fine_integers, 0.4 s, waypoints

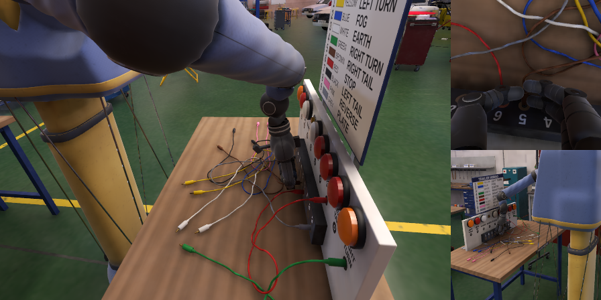R 705 -197 46, 23 -6 -97, -3 100 -7, 1, tips 0 -15 160, 15 5 158, -15 12 161. Base. Camera 624 -798 538, -16 83 -53, 99 16 -6
70458,-19740,4578,-495,29113,-959,91,0,-1488,16003,1517,466,15828,-1517,1241,16106,0,0,0

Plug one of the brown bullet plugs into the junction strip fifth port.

71506,-19638,4620,-544,29107,-948,0,0,716,14394,1517,-657,15019,-1517,-745,14929,3,5,5
